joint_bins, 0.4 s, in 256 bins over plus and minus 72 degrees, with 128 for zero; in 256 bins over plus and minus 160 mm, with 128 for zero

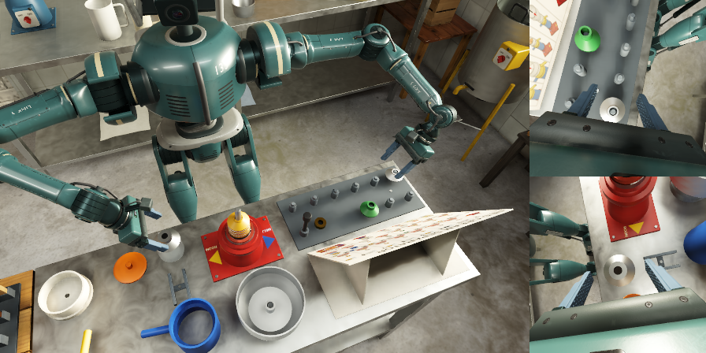R joints 109 73 -124 126 -73 51 -48, 347 -201 120, 1 50 -87, 100 0 0, 92. L joints 56 89 -74 74 -57 82 -112, 343 530 80, -1 -50 -87, -100 0 1, 70. Torso joints 414. Base. Camera 844 -93 926, -57 21 -80, 35 94 1

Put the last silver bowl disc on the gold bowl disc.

128 128 128 128 128 128 128 213 127 124 128 113 128 134 118 162 128 128 128 128
